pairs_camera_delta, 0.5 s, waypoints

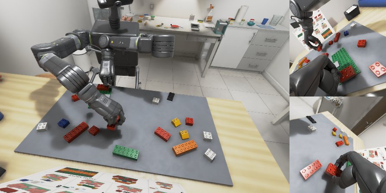R -129 98 555, -5 74 67, 98 18 -12, 27, tips 14 25 124, 23 67 125, 7 67 125, -10 43 56, -22 41 51. L -218 -65 756, -7 75 66, -2 -66 75, 0, tips 21 -43 80, 18 -44 123, 6 -43 75, -10 -40 66, -22 -39 60. Base. Camera 525, 5 -74 -68

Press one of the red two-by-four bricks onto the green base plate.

R: position x=-1 y=+0 z=-1 grip=-15 thumb thumb_x=+1 thumb_y=+10 thumb_z=-2 index index_x=+0 index_y=-5 index_z=-1 middle middle_x=+0 middle_y=-4 middle_z=-1 ring ring_x=+0 ring_y=+0 ring_z=+0 little little_x=+0 little_y=+0 little_z=+0 | L: position x=+0 y=-9 z=+2 rotation rx=+1.1 ry=+0.9 rz=-0.4 thumb thumb_x=+0 thumb_y=-1 thumb_z=+0 index index_x=-2 index_y=-11 index_z=+4 middle middle_x=+0 middle_y=+0 middle_z=+0 ring ring_x=+0 ring_y=+0 ring_z=+0 little little_x=+0 little_y=+0 little_z=+0 | base forward=+0 left=+0 turn_left=+0.0
